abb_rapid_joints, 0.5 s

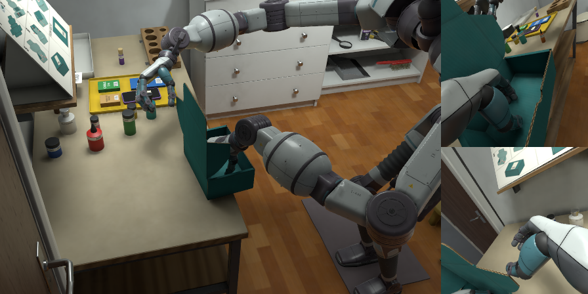R joints 89 47 -60 76 116 -42 16, 892 -184 989, -11 84 -53, 99 13 0, 44, tips 21 26 153, 30 90 155, 6 90 155. L joints 86 34 -72 102 48 -62 28, 739 -11 823, 0 0 -100, -79 61 0, 40, tips 21 -26 153, 30 -87 154, 6 -88 154. Torso joints 430. Base. Camera 1041 1092 1913, -20 -73 -66, -97 25 2
T_ROB_R: MoveAbsJ [88.8,47.3,-59.8,76.5,115.9,-42.0,16.2], vmax, fine, tool0;
T_ROB_R: g_MoveTo 44.0;
T_ROB_R: Set_thumb [21.1,25.9,153.1];
T_ROB_R: Set_index [29.8,90.4,154.5];
T_ROB_R: Set_middle [6.2,90.4,154.5];
T_ROB_L: MoveAbsJ [86.3,34.4,-71.6,102.4,48.2,-61.6,28.5], vmax, fine, tool0;
T_ROB_L: g_MoveTo 40.5;
T_ROB_L: Set_thumb [21.3,-26.4,152.8];
T_ROB_L: Set_index [29.7,-86.7,153.8];
T_ROB_L: Set_middle [5.8,-87.9,154.2];
Set_torso [430.1];
Set_base [0.0,0.0,0.0];

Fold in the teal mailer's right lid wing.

T_ROB_R: MoveAbsJ [88.7,47.1,-59.9,76.9,115.3,-41.3,16.9], vmax, fine, tool0;
T_ROB_R: g_MoveTo 43.5;
T_ROB_R: Set_thumb [21.2,25.9,153.2];
T_ROB_R: Set_index [29.7,89.8,154.6];
T_ROB_L: MoveAbsJ [85.4,34.4,-72.0,101.8,47.2,-60.4,28.5], vmax, fine, tool0;
T_ROB_L: g_MoveTo 23.9;
T_ROB_L: Set_thumb [22.0,-35.7,151.8];
T_ROB_L: Set_index [29.5,-83.0,153.2];
T_ROB_L: Set_middle [5.8,-85.8,153.8];
Set_torso [429.2];
Set_base [0.1,-0.2,0.0];
